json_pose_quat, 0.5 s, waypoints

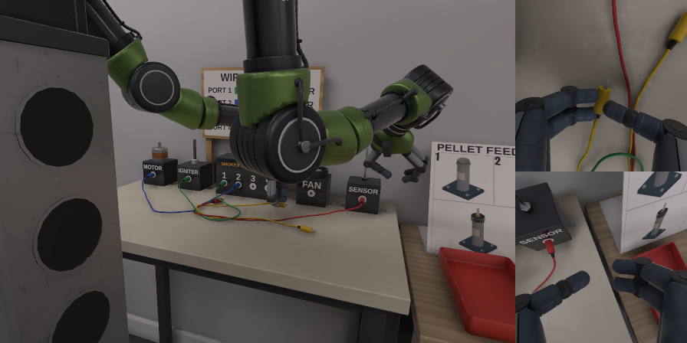R 505 -420 133, 48 -23 -85, -27 -96 11, 24, tips 0 -21 129, 12 21 131, -12 20 131. L 483 -132 25, 5 -13 -99, -99 -10 -4, 5, tips 0 11 125, 12 -11 130, -12 -11 130. Base. Camera -303 -366 312, 91 34 -22, 35 -93 2
{"right": {"position": [0.505, -0.420, 0.133], "rotation": [0.089, 0.954, -0.118, 0.260], "gripper": 0.024, "thumb": [0.000, -0.021, 0.129], "index": [0.012, 0.021, 0.131], "middle": [-0.012, 0.020, 0.131]}, "left": {"position": [0.483, -0.132, 0.025], "rotation": [0.031, 0.738, -0.671, 0.060], "gripper": 0.005, "thumb": [0.000, 0.011, 0.125], "index": [0.012, -0.011, 0.130], "middle": [-0.012, -0.011, 0.130]}, "base": [0.000, 0.000, 0.000]}

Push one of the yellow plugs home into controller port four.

{"right": {"position": [0.504, -0.420, 0.133], "rotation": [0.089, 0.954, -0.118, 0.261], "thumb": [0.000, -0.022, 0.129], "middle": [-0.012, 0.021, 0.131]}, "left": {"position": [0.488, -0.122, 0.097], "rotation": [0.033, 0.791, -0.586, 0.175], "gripper": 0.000, "thumb": [0.000, -0.005, 0.115], "index": [0.012, 0.004, 0.121], "middle": [-0.012, 0.002, 0.122]}}
